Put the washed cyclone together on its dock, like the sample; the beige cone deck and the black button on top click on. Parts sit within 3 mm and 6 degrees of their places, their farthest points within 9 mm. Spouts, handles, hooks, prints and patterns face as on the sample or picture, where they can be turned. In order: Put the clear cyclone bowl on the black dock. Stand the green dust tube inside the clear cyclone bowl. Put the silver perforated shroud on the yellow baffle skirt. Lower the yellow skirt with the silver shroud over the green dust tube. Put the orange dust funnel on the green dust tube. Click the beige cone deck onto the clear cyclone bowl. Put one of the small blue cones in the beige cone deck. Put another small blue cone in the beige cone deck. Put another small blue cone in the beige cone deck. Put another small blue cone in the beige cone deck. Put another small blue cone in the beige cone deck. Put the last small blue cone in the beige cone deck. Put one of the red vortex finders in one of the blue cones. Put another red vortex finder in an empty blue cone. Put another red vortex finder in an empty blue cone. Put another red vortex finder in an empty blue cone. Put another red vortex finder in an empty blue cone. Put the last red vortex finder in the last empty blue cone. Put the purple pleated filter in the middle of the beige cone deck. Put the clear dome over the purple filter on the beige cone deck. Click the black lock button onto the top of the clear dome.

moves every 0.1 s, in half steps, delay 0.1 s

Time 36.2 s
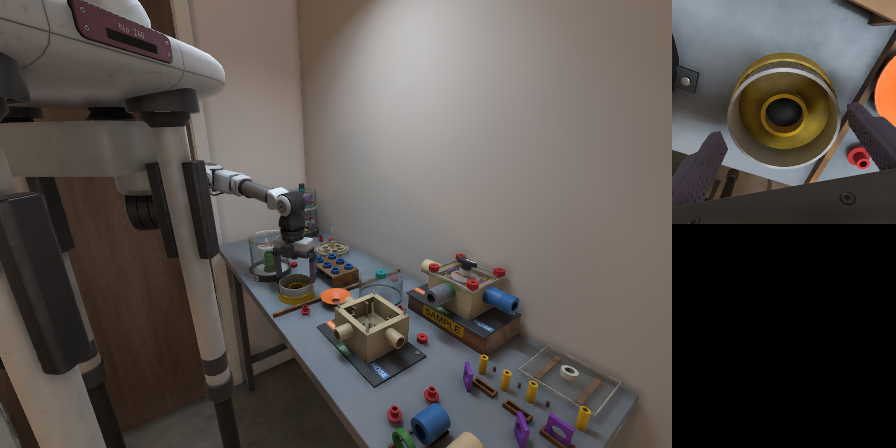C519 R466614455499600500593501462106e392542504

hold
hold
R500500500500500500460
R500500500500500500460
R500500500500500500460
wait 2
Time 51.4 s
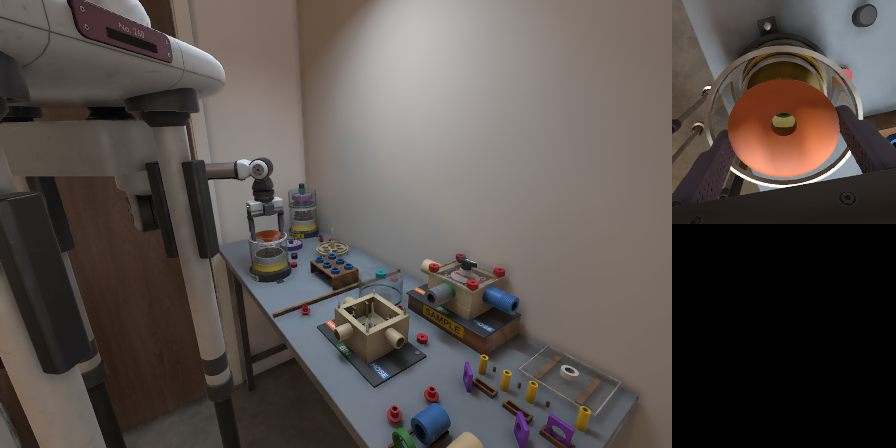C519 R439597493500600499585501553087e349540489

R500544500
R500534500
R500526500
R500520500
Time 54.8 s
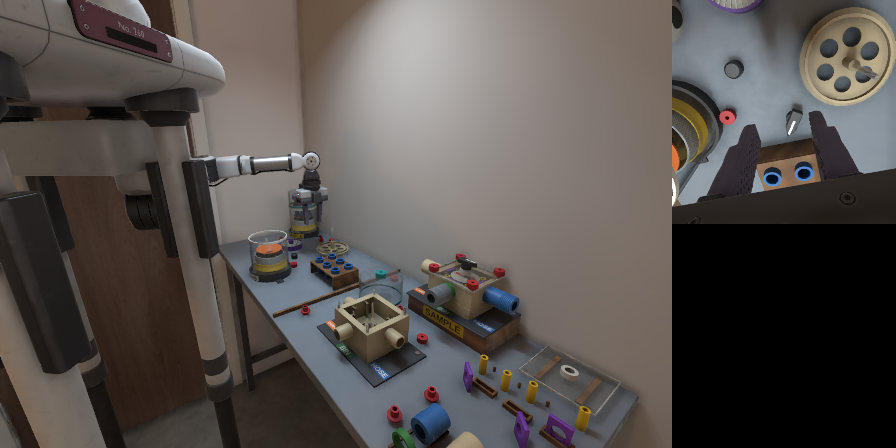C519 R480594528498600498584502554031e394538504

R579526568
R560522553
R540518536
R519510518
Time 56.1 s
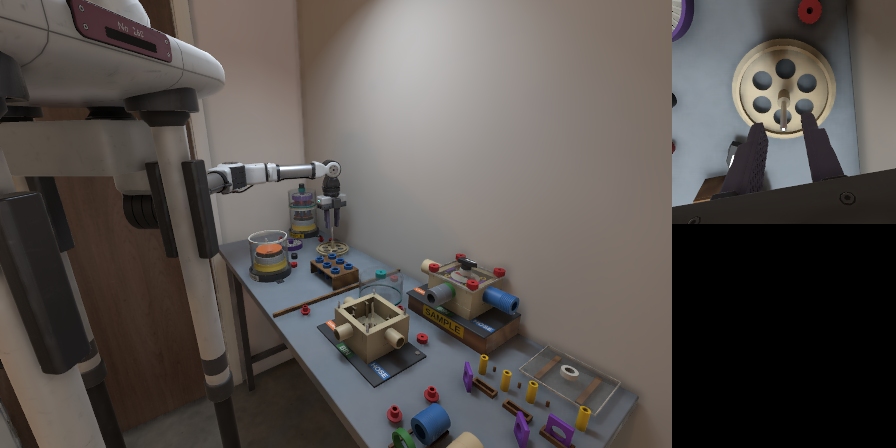C519 R494606540499600499584501554031e412545504

R500572500
R500554500
R500534500
R500524500
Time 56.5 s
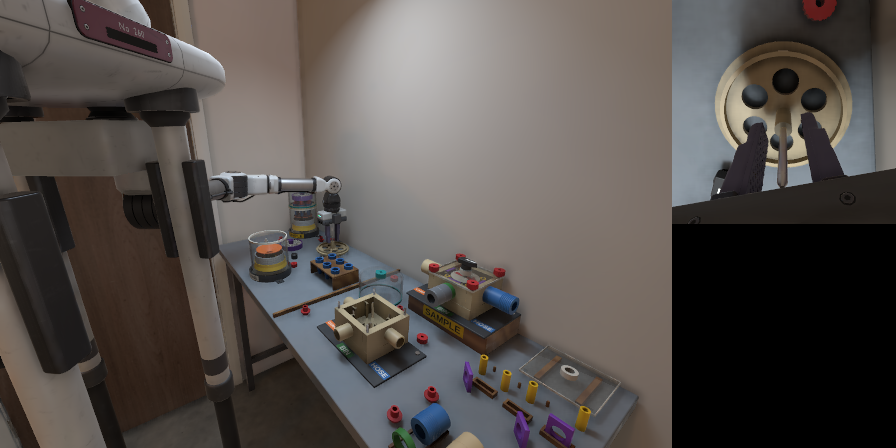C519 R494620539499600499584501554031e412551503

R500514500
R500508500
R500504500
hold
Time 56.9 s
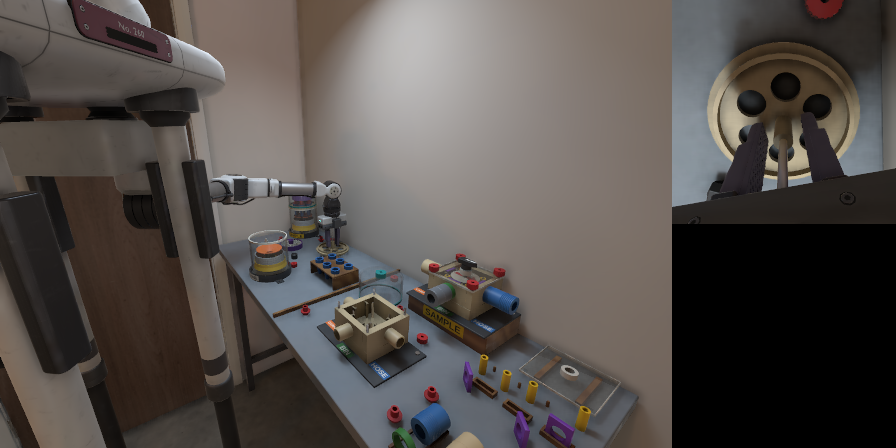C519 R494622539499600499584501554031e412552503

R500500500500498500470
hold
hold
hold
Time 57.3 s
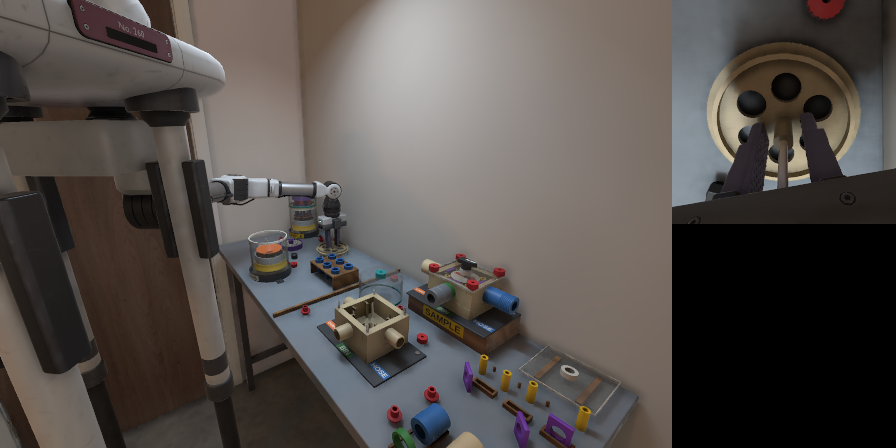C519 R494623539499600499584501554015e412552503

hold
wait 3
R500486500
R497470497
R480448483500498500500
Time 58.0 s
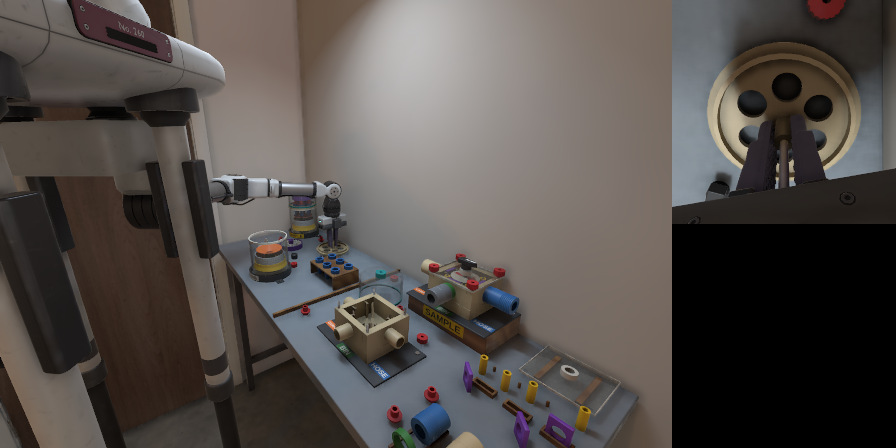C519 R494621539499600499584501554014e412551503

R460434467500494500500
R445422456500492500500
R440416450500490500500
R438414446499488501500
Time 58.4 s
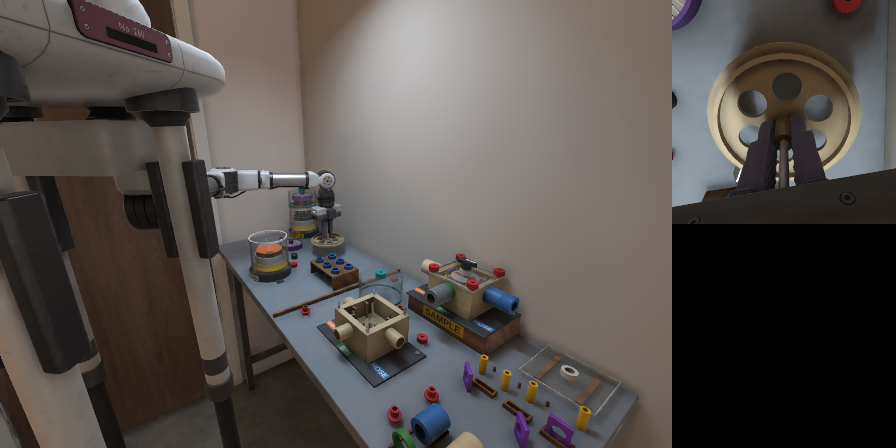C519 R486607533499600500582501558014e398543505

R437414445499488501500
R434414445499488501500
R433418443497488500500e425466486
R425436436497488500500
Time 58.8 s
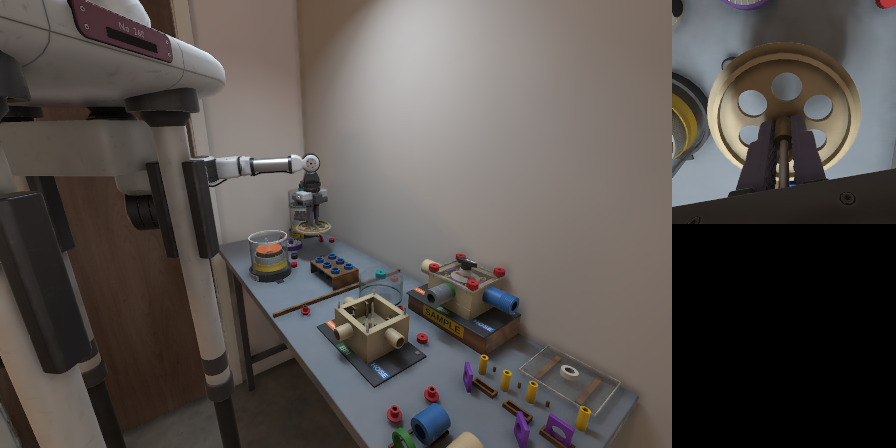C519 R473589522499600500576501565014e383534502

R418458429500488500500
R411480425500486500500
R408498422499488501500
R411508425497488500500
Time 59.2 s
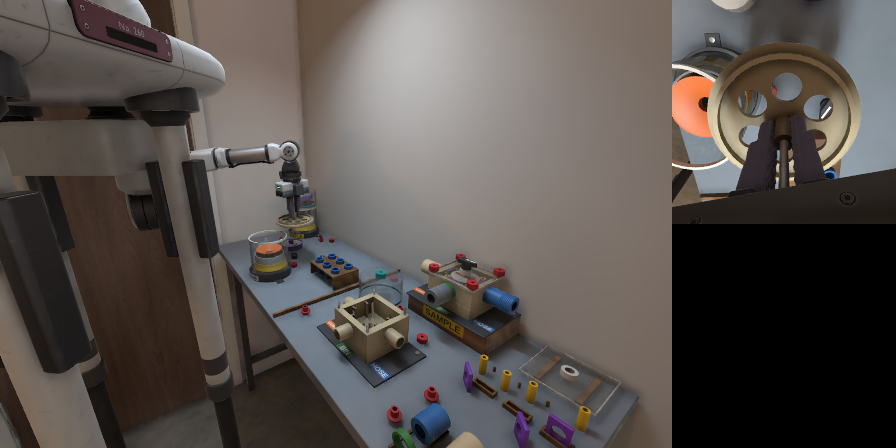C519 R456582507500600500570500571014e364531496

R418512432497490500500
R437510447499492501500
R458510463499494501500
R480506481
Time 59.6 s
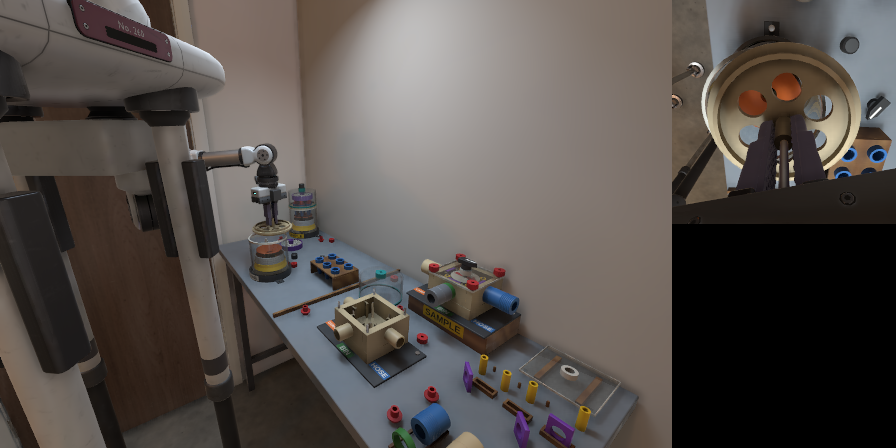C519 R441584495499600500565501576014e350532489

hold
hold
R500500500
R500502500
R500510500
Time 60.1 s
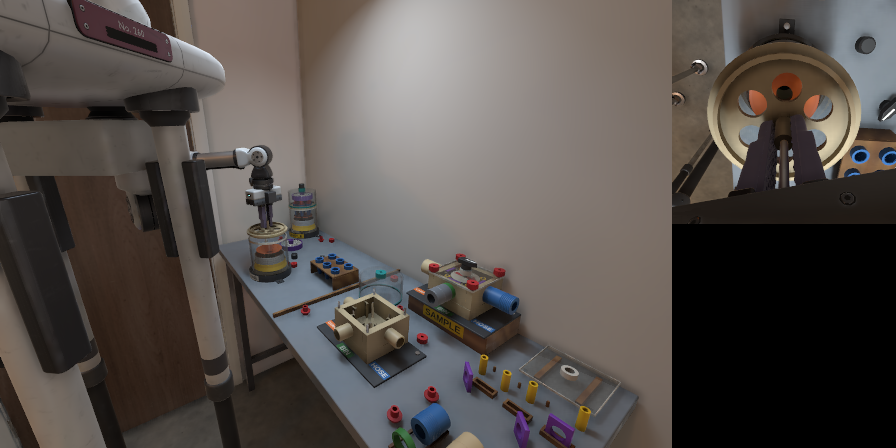C519 R439584493499600499565501576014e349532489

R500516500500498500500
R500518500
R500516500
R500514500
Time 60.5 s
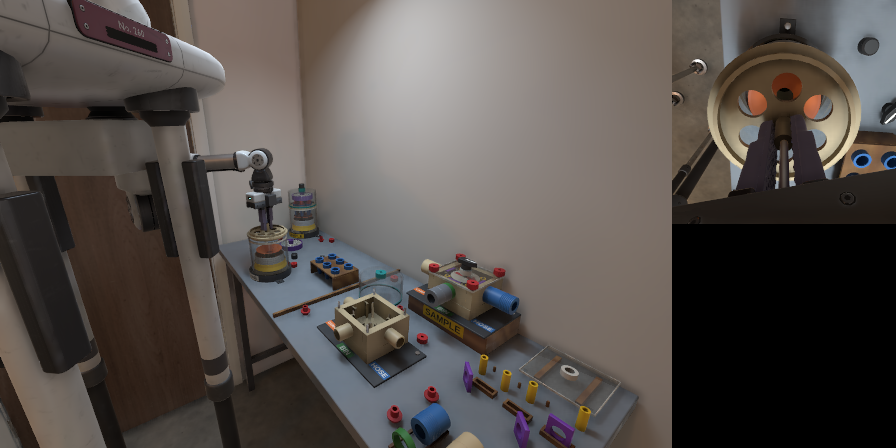C519 R439588493499600499564501577014e349534489

R500512500
hold
hold
R500508500
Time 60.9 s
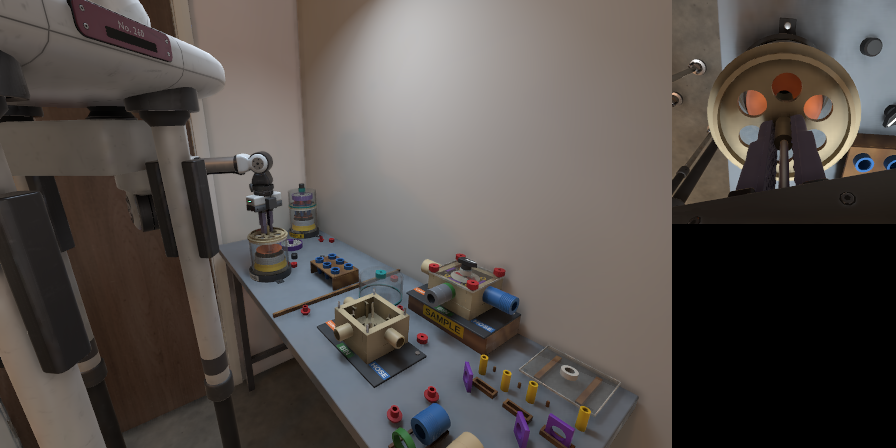C519 R439589493499600499564501577014e349535489

R500514500
R500520500
R500526500
R500530500
R500532500
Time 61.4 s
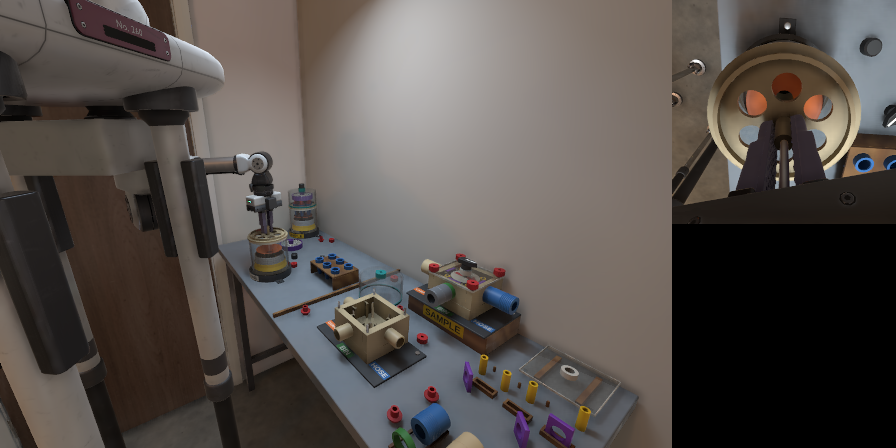C519 R439589493500600499564501577014e349535489

R500534500
R500530500
R500522500
R500510500
R500500500
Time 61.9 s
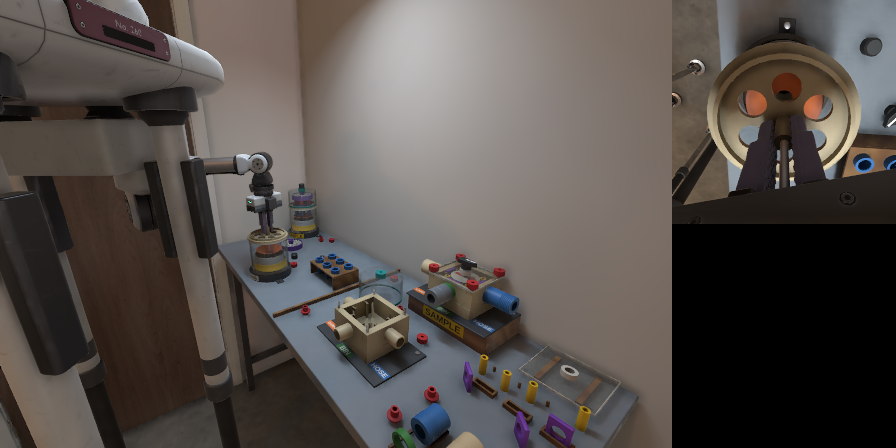C519 R439590493500600499564501577014e349535489

R500492500
hold
R500492500
hold
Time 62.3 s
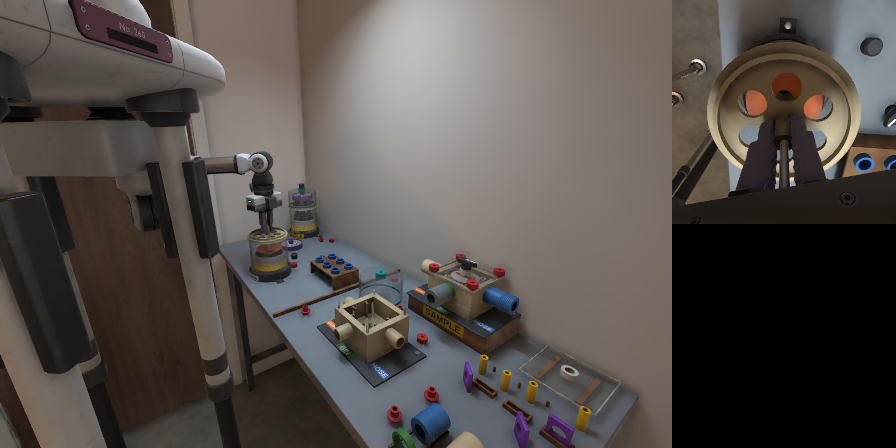C519 R439589493499600499564502577014e349534489

hold
hold
R500498500
R499500499
R499504499
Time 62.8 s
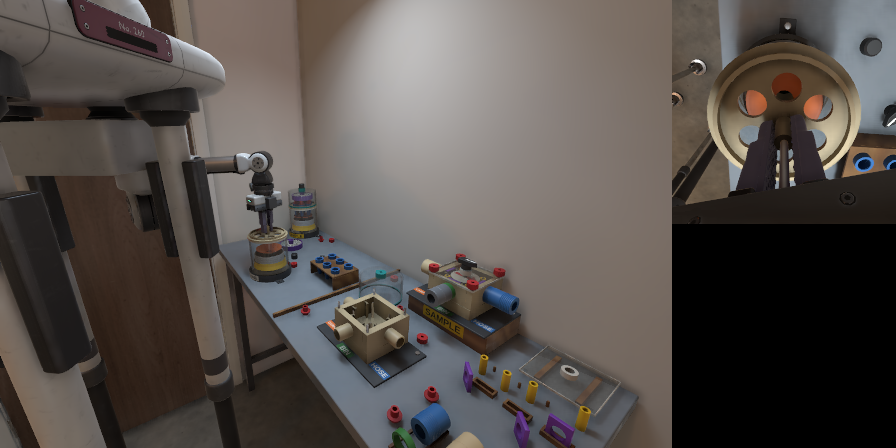C519 R439589493499600499564501577014e349534489

R499504499
R500502500
hold
hold
R500502500500500500522
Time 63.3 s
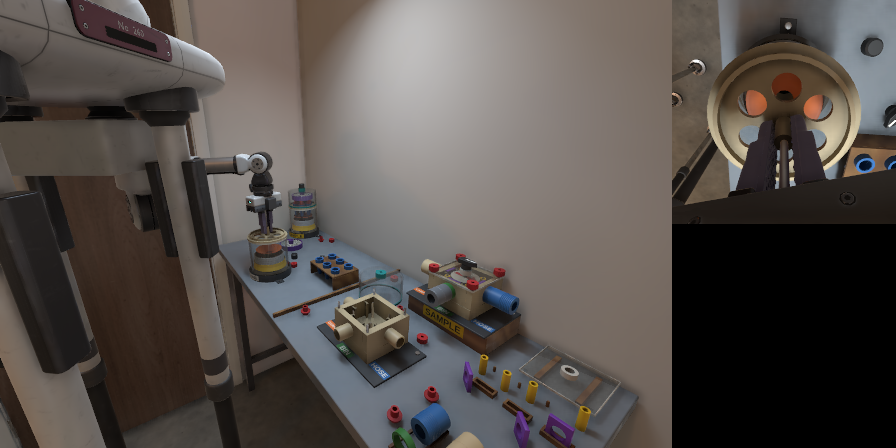C519 R439590493500600499564501577014e349535489

hold
hold
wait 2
R500500500
R500492500
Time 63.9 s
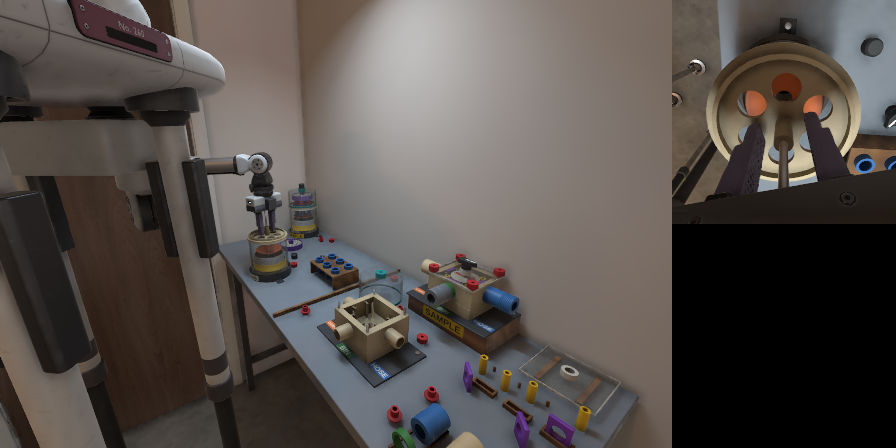C519 R439590493499600499564501577036e349535489

R500478500
R500468500
R500462500500502500500
R511468488500506500500
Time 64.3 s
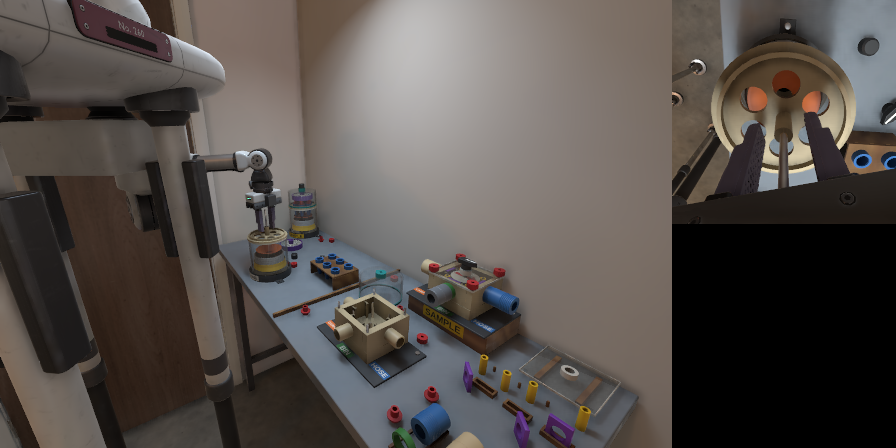C519 R439585493500600499564501577036e349532489

R531478471500510500500
R562494465500512500503
R590510470500512500500e593500548
R607526481500512500500
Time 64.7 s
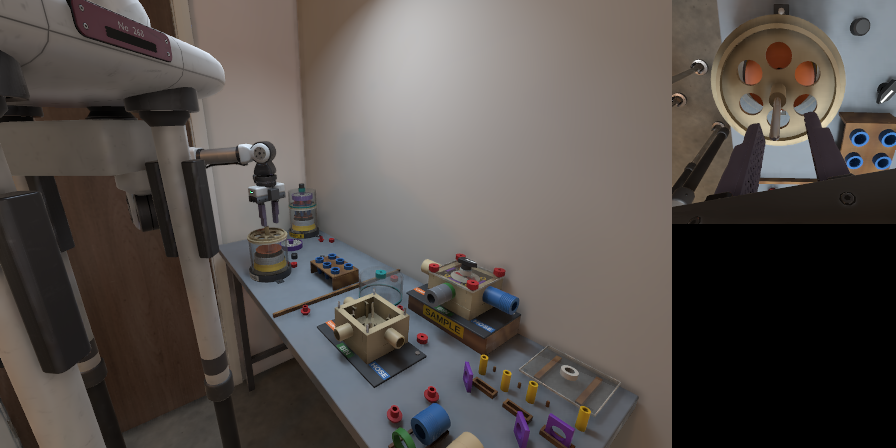C519 R448582488499600499569501572036e361530495

R610540492500514500500
R603554500500516500500
R595566505499516499500
R581574509500516497500
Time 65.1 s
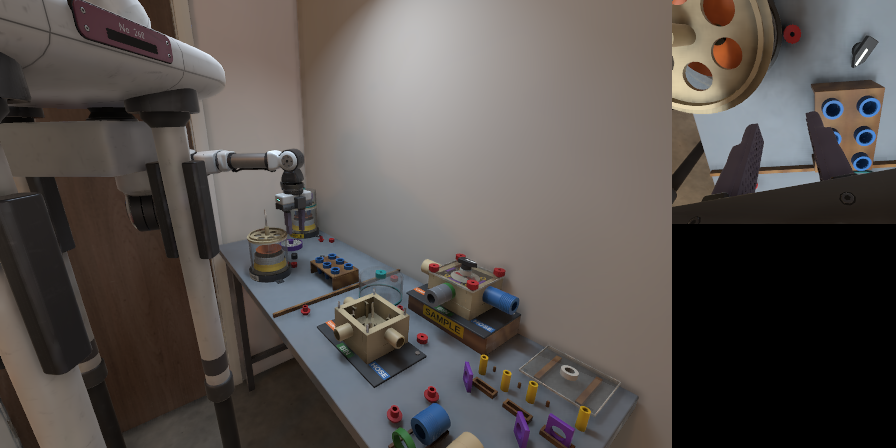C519 R469591486498600499576502564039e383534503

R567574512501514499500
R548566510501514499500
R530552509501512499500
R514536505501508499500
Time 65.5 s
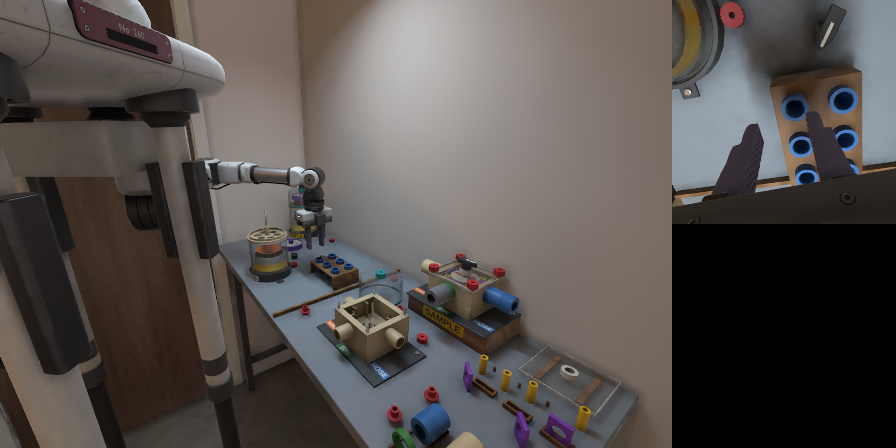C519 R482605488499600499583501556039e394540504

R504516501500504500500
R500504500
hold
hold
